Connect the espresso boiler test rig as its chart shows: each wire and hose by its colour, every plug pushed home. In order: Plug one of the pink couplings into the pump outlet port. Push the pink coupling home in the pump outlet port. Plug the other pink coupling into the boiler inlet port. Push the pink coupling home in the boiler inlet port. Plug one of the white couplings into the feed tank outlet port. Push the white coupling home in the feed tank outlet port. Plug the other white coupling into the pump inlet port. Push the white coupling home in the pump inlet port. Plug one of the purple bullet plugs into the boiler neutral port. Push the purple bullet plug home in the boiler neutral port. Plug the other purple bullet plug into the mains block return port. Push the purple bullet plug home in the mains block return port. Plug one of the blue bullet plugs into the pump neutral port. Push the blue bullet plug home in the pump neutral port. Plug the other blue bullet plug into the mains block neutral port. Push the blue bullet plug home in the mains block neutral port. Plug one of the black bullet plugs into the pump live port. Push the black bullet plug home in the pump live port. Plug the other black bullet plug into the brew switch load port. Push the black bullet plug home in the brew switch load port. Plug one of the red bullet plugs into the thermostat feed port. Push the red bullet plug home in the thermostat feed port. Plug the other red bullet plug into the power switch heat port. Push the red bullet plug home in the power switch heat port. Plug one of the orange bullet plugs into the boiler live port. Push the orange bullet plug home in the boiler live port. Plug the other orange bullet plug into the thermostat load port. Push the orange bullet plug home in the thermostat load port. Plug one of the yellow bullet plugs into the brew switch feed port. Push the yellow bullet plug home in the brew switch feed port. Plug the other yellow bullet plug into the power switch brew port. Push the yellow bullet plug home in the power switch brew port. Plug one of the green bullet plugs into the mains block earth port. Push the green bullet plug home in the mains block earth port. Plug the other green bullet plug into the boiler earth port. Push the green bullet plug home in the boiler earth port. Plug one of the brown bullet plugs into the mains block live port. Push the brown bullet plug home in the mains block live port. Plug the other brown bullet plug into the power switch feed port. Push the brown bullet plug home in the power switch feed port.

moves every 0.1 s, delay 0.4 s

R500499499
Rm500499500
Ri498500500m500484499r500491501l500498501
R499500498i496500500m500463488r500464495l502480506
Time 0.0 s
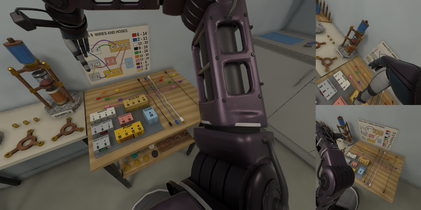C547 R439546339500600500437500578081t513490603i518589604m503590605r489590602l476588586e522506319 E461547

Ri496500500m501453468r502446473l505455497
Ri497500500m502464463r502457456l506448473
Rm501484473r502480463l503468461
Rl501490471
Rm500499495l500500486
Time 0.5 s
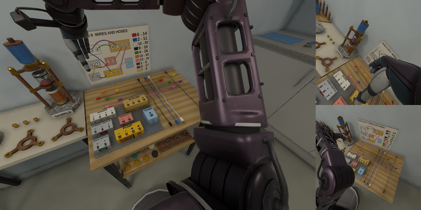C547 R439546339500600500437500578073t513490603i515589604m503562599r489565601l477576591e522506319 E461547

Rt500501500i500499500m500500496r500500496l501500495
R496499507499501501500t500512501i500489501
R490499520497502504500t500514501i500486501
R485509531495503506500t500514501i500485501
